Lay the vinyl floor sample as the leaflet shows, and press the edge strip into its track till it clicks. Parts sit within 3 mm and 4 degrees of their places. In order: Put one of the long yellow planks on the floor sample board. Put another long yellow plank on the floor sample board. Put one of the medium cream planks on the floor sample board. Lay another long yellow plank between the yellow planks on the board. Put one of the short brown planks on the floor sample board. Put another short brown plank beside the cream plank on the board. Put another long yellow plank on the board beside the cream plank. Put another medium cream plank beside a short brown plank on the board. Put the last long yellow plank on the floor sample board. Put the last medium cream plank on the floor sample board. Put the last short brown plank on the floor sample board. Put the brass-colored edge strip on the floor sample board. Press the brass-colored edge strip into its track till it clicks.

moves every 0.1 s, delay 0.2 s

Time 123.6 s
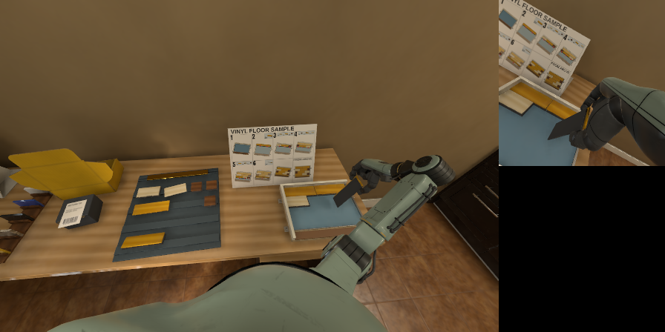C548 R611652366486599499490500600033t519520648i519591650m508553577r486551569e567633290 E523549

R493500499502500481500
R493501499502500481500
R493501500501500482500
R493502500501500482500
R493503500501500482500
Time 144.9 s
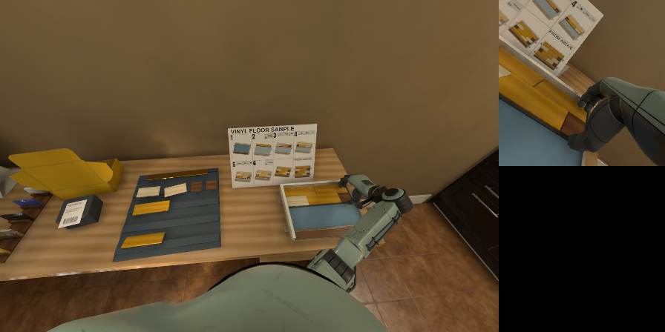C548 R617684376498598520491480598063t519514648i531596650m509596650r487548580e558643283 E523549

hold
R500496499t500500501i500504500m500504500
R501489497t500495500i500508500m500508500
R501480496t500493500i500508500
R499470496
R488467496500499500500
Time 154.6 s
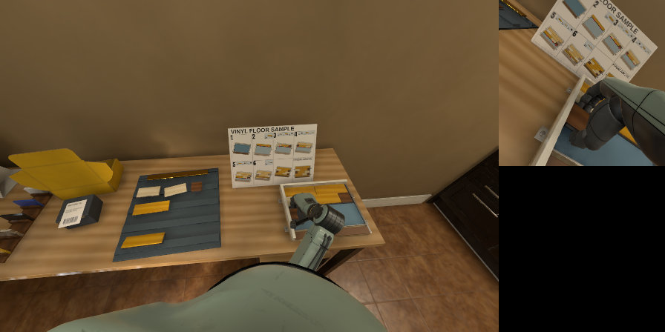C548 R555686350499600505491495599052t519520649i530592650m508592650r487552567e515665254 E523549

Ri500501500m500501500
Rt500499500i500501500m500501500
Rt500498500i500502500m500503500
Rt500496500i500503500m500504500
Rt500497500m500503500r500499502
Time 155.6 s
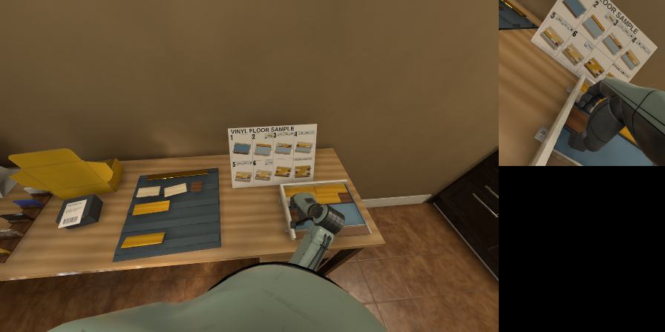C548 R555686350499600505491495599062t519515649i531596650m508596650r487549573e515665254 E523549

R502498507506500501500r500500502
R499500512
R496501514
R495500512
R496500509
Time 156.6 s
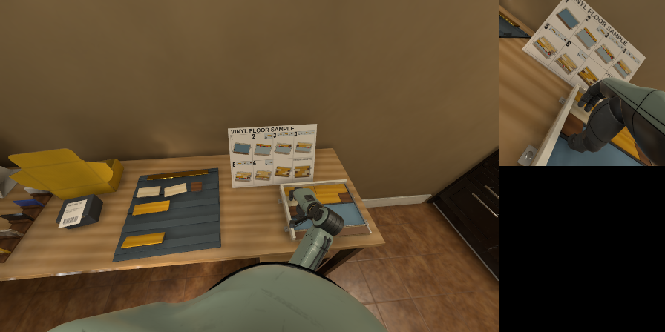C548 R554684357498598519491481598064t519513649i531596650m508597650r487548579e514665253 E523549

R500495499t500498500i500505500m500505500
R501488497t501494500i500508500m500508500
R501477496
R499468496t500496500
R485467495
R466474494
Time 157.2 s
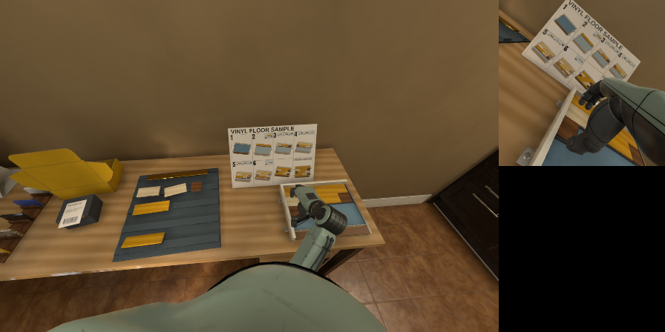C548 R554677356498598520491480598076t520509649i531604650m508604650r487548579e515665254 E523549

R453483493499499500500
R448491492
R448496492499499500500
R448498492
R449499492
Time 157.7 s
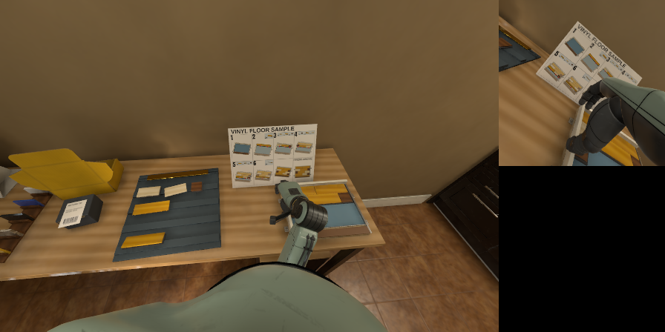C548 R533666352499598519490481598078t519508649i531605650m508605649r487548579e511665250 E523549

R449499491499499501500
R451499491
R454500491
R455500491500499501500
R456500491499499501500
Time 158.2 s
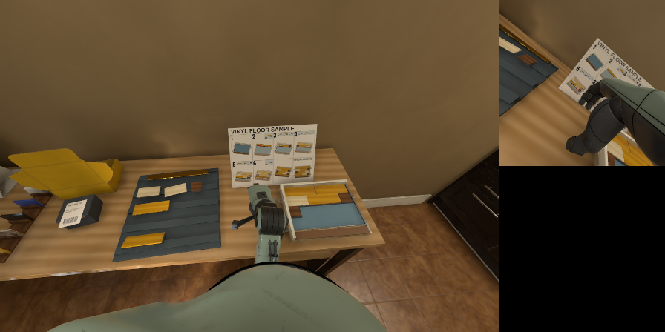C548 R505666347499598517490483598078t519508649i531605650m508605649r487548579e507665239 E523549

R457500491
R457501491
R457501490
R457501489
R456501489499498501500
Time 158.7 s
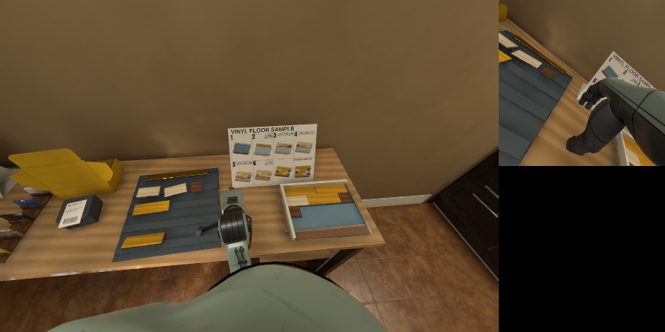C548 R481666341499599517489483598078t519508649i531605650m508605649r487548579e510665236 E523549

R455501488
R453501488
R452502486
R451501485500499500500
R450502485
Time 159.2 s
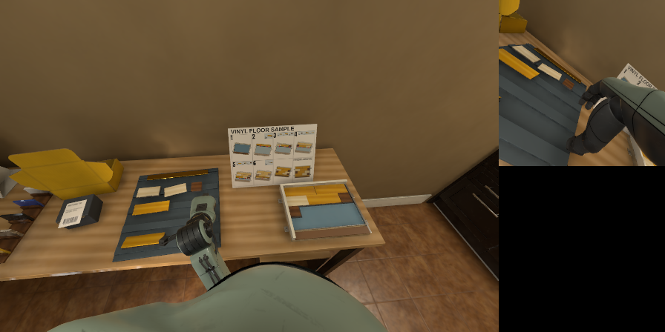C548 R456666335498599516488484598078t519508649i531605650m508605649r487548579e510665241 E523549

R449502484
R449502484499499501500
R449503484
R450504484
R450505483499499501500
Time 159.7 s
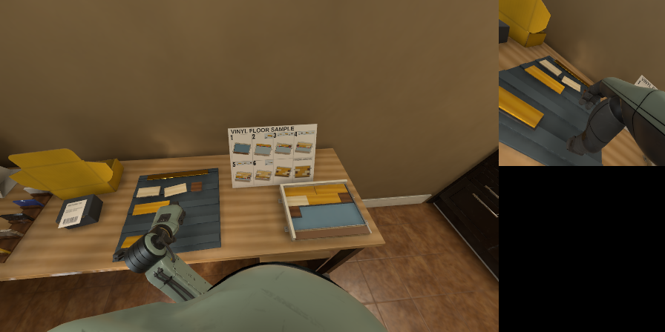C548 R428668326499599517487483598078t519508649i531605650m508605649r487548579e500665250 E523549

R451507484
R454512485497499500500
R460518487496499500500
R473522491495499500500
R487523496493499500500
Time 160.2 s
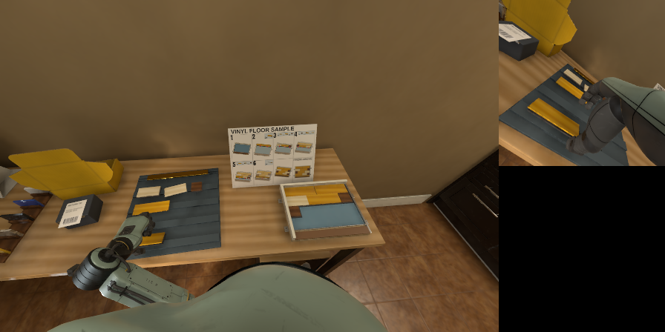C548 R402673317499599514486486598078t519508649i531605650m508605649r487548579e483662254 E523549

R496518500494499501500
R500510501496500501500
hold
hold
R500500501
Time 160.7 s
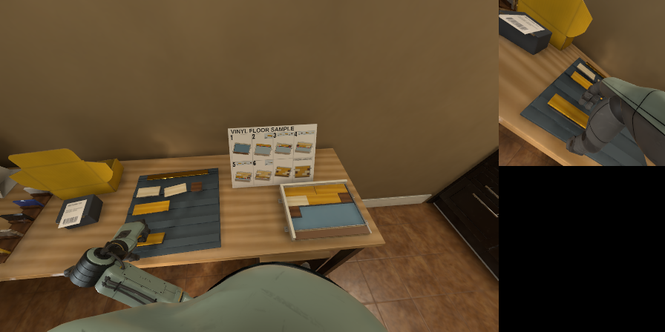C548 R396682315499600505486495599078t519508649i531605650m508605649r487548579e479661255 E523549

R499500504
R499499507
R498498508
R498499507
hold
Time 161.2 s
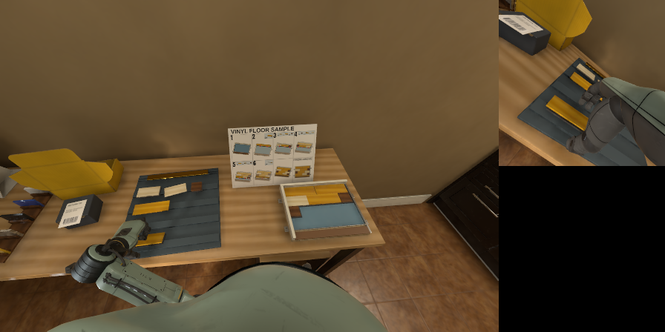C548 R396682317499600505486495599078t519508649i531605650m508605649r487548579e479660256 E523549

R501500501
hold
hold
R500507500t500502500i500498500m500498500
R500515501t500506500i500494500m500495500
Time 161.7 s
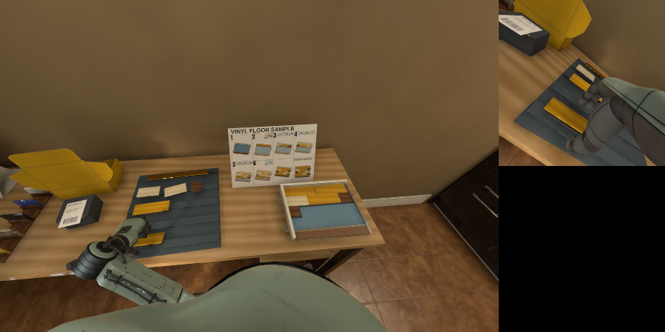C548 R395681318499600505486495599078t519508649i531605650m508605649r487548579e478660257 E523549

R500516501t500509500i500491500m500492500
R500512500t500511500i500489500m500490500
R500508500t500511500i500489500m500489500
R500504500t500501500i500499500m500499500
Rt500504500i500499500m500499500r500500498
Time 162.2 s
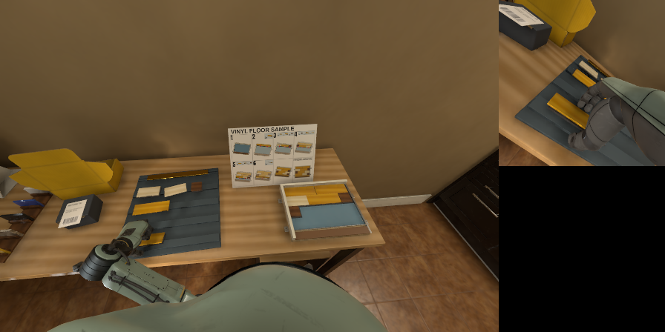C548 R395688318499600505486495599057t520518649i531594650m508595650r487548579e480661256 E523549

Rr500500496
Rt500506500i500497500m500497500
Rt500507499i500497500m500496500r500500496
Ri500497500r500501497
hold
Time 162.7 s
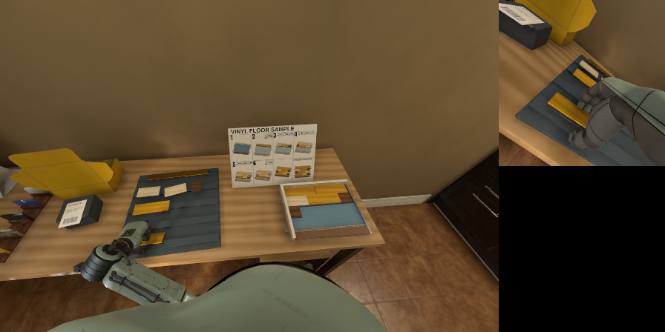C548 R395688318499600505486495599053t519520649i531590650m508593650r487548576e480661256 E523549

Rr500501498
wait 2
R500498500
R500493500
R500482501t501507500i500498500m500497500
R503474501t501506500i500496500m500496500
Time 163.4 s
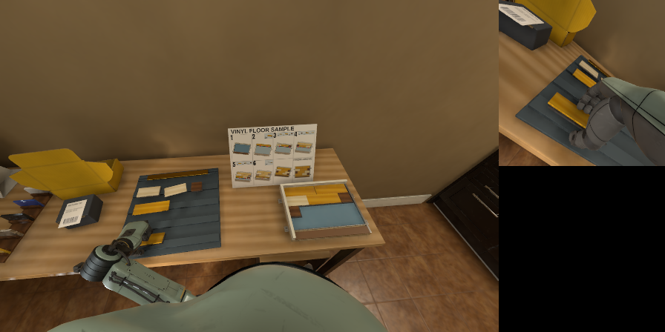C548 R395688318499600505486495599049t519521648i531588650m508591650r487550572e480661256 E523549

R515472503500499500500t500506499m500496499r500501499
R530474506499498499500t500496500i500502500m500501500r500499507
R543482508m500502500r500499507
R551490509499499500500
R554495510498499499500r500500503
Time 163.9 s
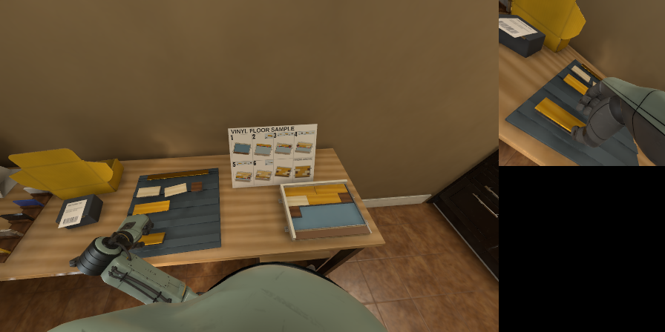C548 R402675320499600505484495599037t520530648i531585650m508586649r487550573e481661257 E523549

R553496510498499499500
R552497510499499499500
R552498509499499499500
R553498509499499499500
R553497510
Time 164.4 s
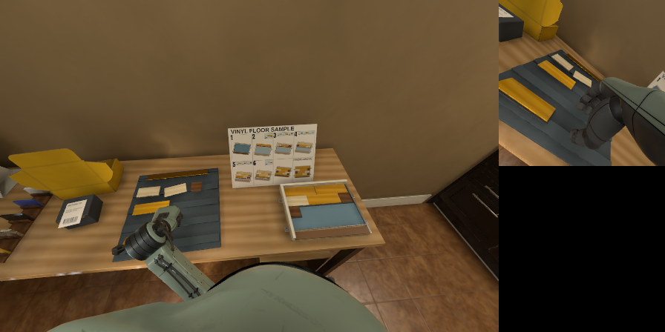C548 R431672325499600502482498598045t520524648i531588650m508588649r487549580e497664252 E523549

R552497510500500499500
R550498509499499499500
R548498509
R547498509
R545498508
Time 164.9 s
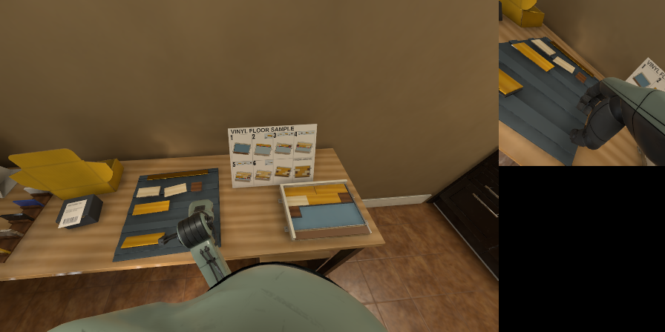C548 R459670330499600500480500598045t520524648i531588650m508588649r487549580e508665245 E523549

R544498508
R545498508
R545498508500501499500
R546498508
R547498509
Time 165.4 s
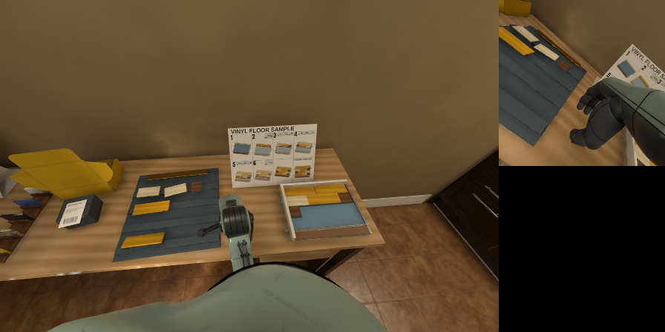C548 R485669335499600500480500598045t520524648i531588650m508588649r487549580e508665241 E523549

R547498509500501499500
R549498509
R551498509501502499500
R553497509
R553497509500502499500
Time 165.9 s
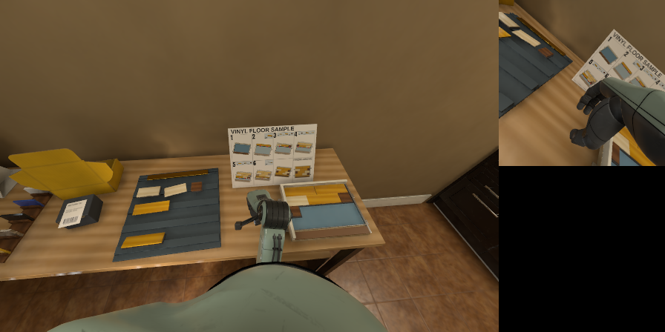C548 R511668340499600500481500598045t520524648i531588650m508588649r487549580e508665246 E523549

R553497510500502499500
R553498510501502499500
R553498509501502499500
R553498509501503499500
R553498509501503499500
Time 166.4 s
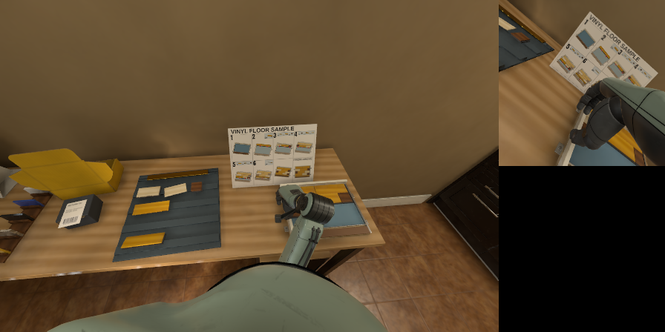C548 R540667345499600502484498599045t520524648i531588650m508588649r487549580e516664258 E523549

R552499509502502499500
R552503509502502499500
R551509508501503500500
R538522506
R520536504501501499500
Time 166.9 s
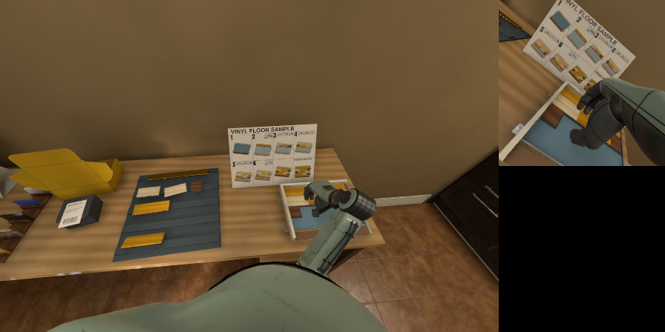C548 R569667350499600504488496599045t520524648i531588650m508588649r487549580e530660268 E523549

R506538502
R500532500
R498522499
R499513500500501499500
R500506500
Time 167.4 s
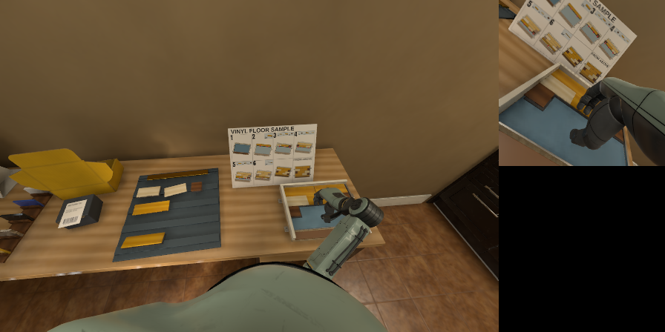C548 R580684352499600505490495599045t520524648i531588650m508588649r487549580e531660266 E523549

R499502500
hold
hold
R499500500
R498501499
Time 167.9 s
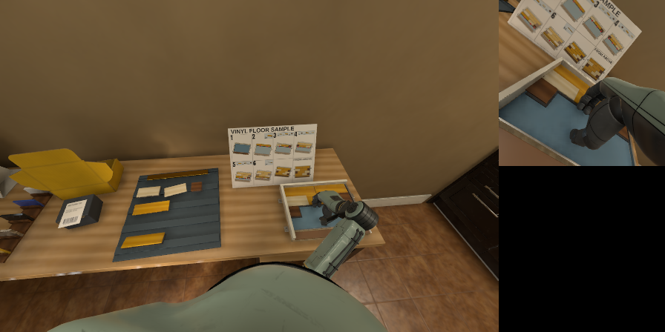C548 R580686352500600505490495599045t520524648i531588650m508588649r487549580e530661265 E523549

hold
R499500500
hold
hold
R499499500
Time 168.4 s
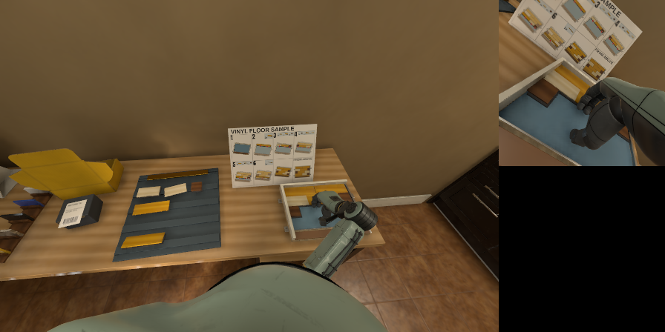C548 R579686352500600505490495599045t520524648i531588650m508588649r487549580e529661265 E523549

R497499499
hold
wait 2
R499501500
R498501500
hold
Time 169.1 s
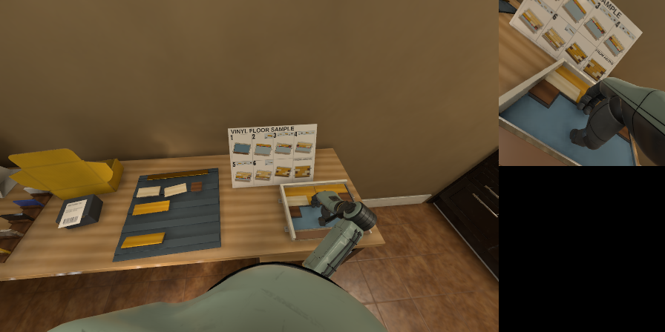C548 R579686352500600505490495599045t520524648i531588650m508588649r487549580e529661264 E523549

hold
hold
Rt500496500i500504500m500504500
Rt500492500i500507500m500508500
Ri500507500
Ri500505500
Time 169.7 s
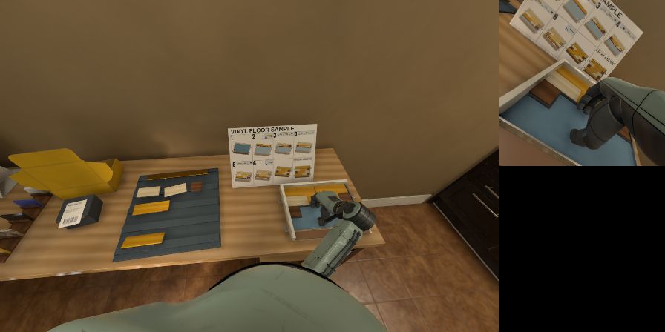C548 R578686352500600505490495599047t520523648i531589650m508589649r487549580e528661264 E523549

hold
hold
R505498500504500500500
R514495500512500501500
R516495502513501502500
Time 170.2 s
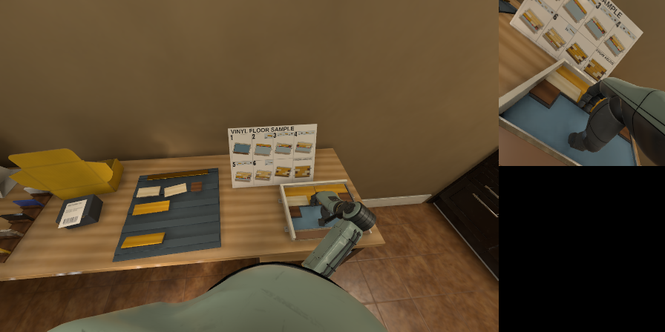C548 R578686352500600505490495599061t520516648i531596650m508596649r487549580e528661264 E523549

R509497506508501501500
R500499511
R494500513
R492500512
R492500509
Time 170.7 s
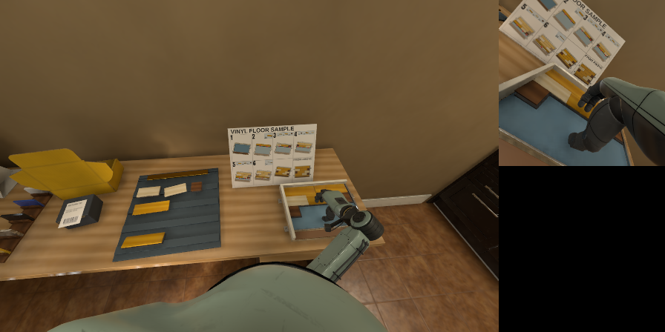C548 R583684356498598520491480598061t520516648i531597650m508596649r487549580e529661263 E523549

R494500506
hold
hold
hold
R501492497
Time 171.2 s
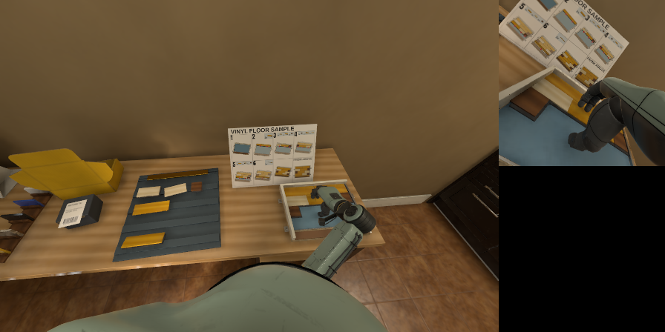C548 R579684360498598520491480598061t520516648i531597650m508596649r487549580e528661264 E523549

R502483495
R501473496
R496467496
R480469496500499500500
R462475496
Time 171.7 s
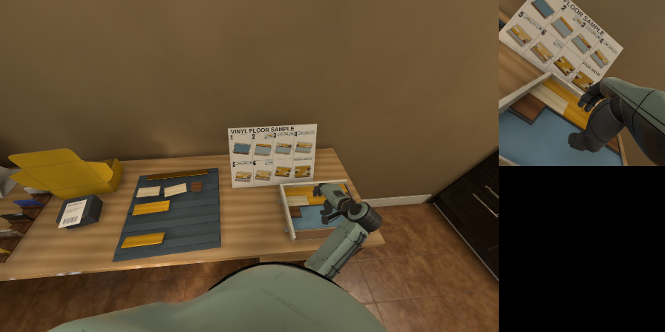C548 R580676358498598520491480598061t520516648i531597650m508596649r487549580e530661264 E523549

R451484495
R447491495
R446495495500499501500
R447496495501499501500
R447497494
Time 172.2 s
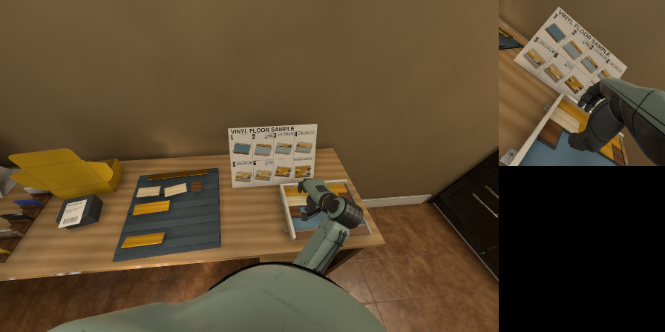C548 R557665355499598520491480597061t520516648i531597650m508596649r487549580e522663261 E523549

R447498494
R447498495501499501500
R448498495
R449498495
R449499495501499501500
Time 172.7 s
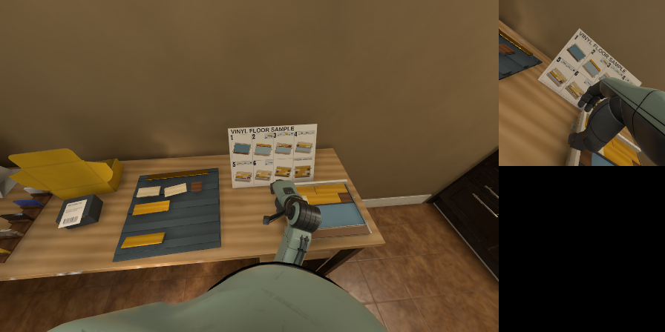C548 R528664352498598522490478597061t520516648i531597650m508596649r487549580e510665248 E523549

R451499495
R453500495
R455500495
R455500495501499501500
R456500496
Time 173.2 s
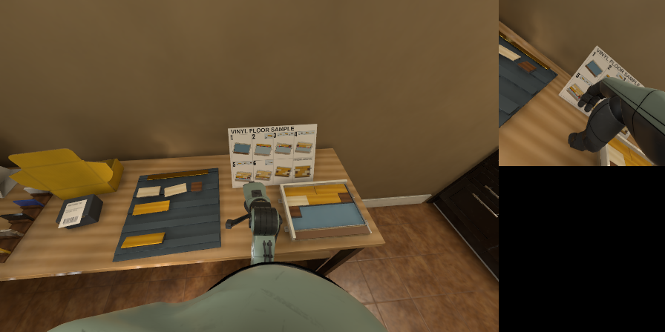C548 R501663349498597522490478597061t520516648i531597650m508596649r487549580e507665239 E523549

R456501496
R456501496500499501500
R454501495500498501500
R453502495
R451502495501499501500
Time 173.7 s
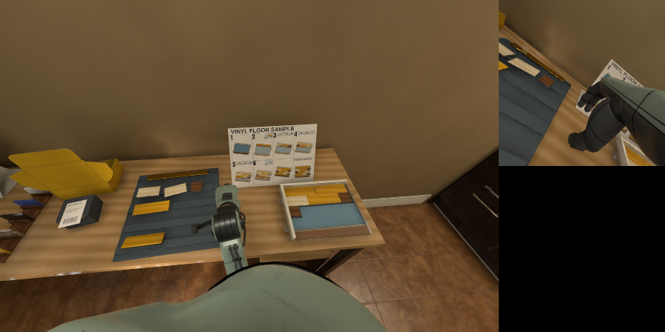C548 R476664347498597523489476597061t520516648i531597650m508596649r487549580e510665238 E523549

R448502495
R447503495
R447503495500499500500
R447503495
R447503494500499501500
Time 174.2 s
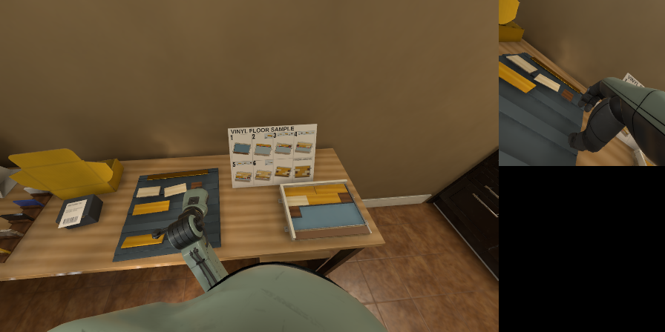C548 R448665344497597525488475596061t520516648i531597650m508596649r487549580e506665247 E523549

R447504494
R448504495501499501500
R448505495
R448506495
R449509496500499501500
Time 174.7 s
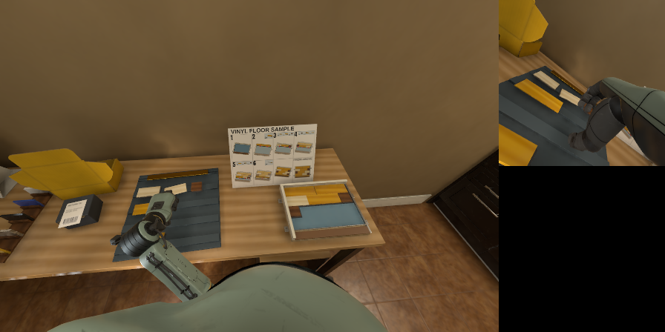C548 R419667340497597526487474596061t520516648i531597650m508596649r487549580e492664255 E523549

R452513497
R463517498
R477521500
R489520501501499501500
R497515500
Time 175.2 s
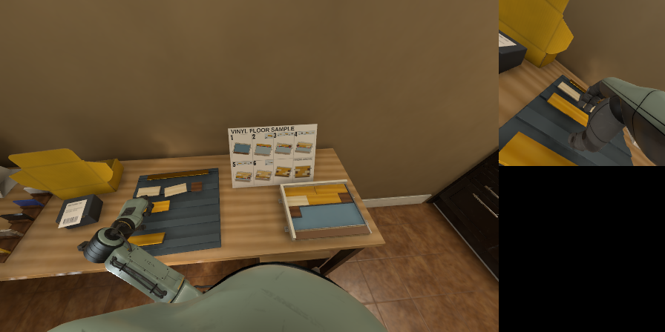C548 R394674339497597526487474596061t520516648i531597650m508596649r487549580e477659260 E523549

R501508500
R501503500
hold
hold
R500501500
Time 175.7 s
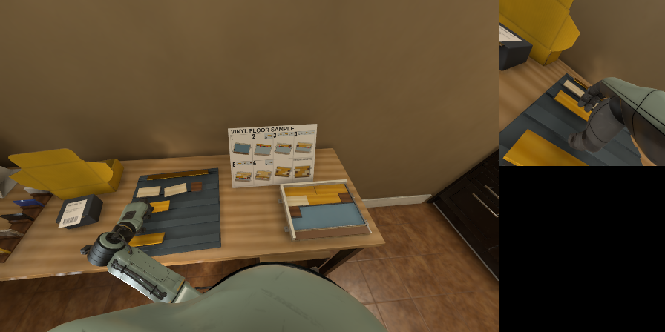C548 R392680339496596527486473595061t520516648i531597650m508596649r487549580e477659259 E523549

R501505501
R501510501
R501512501
R500510500
R500507500
R500505499
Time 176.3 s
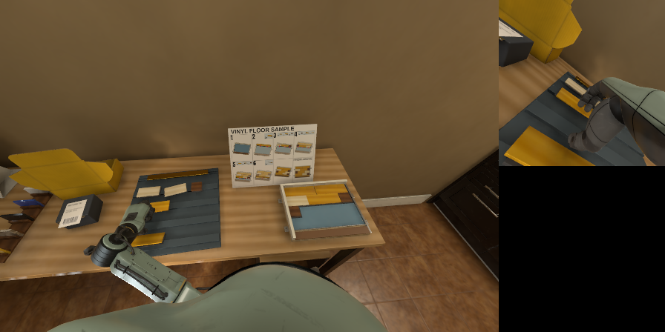C548 R393684339496596527486473595061t520516648i531597650m508596649r487549580e478660259 E523549

R501503497
R501501495
R501499494
R501499493
R501499493t499498501
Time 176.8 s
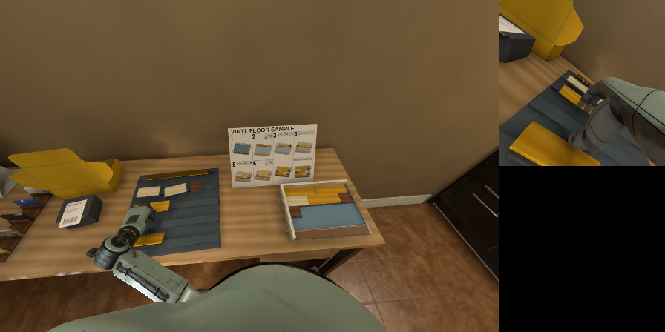C548 R393686338496596527486473595061t520517648i531597650m508596649r487549580e479660258 E523549

R501498494
R501496494
R501495494t500498500
R501496495
R501496496t500500499
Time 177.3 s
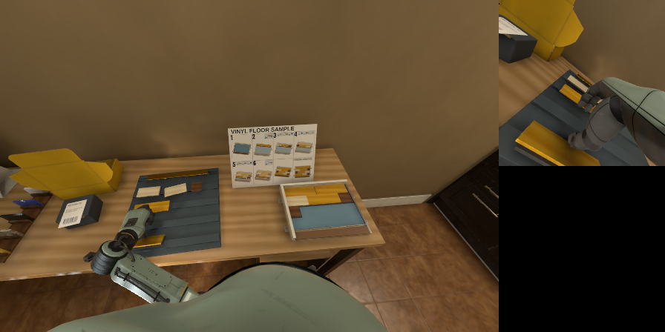C548 R393685335496596527486473595061t519516649i531597650m508596649r487549580e480661257 E523549

R500497497t500501500
R500498498
R500496500
R500492502
R500490501
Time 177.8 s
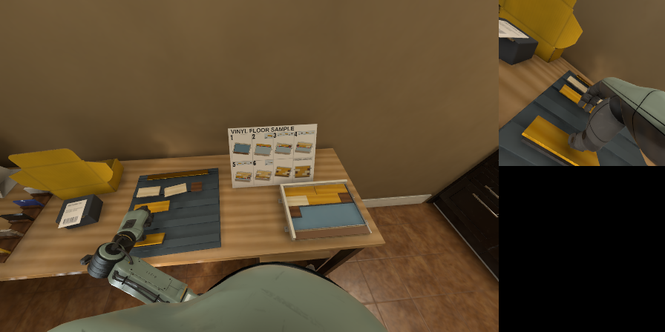C548 R394683332496596527486473595062t519516649i531597650m508596649r487549580e480661256 E523549

R500490498
R500493498
hold
hold
hold
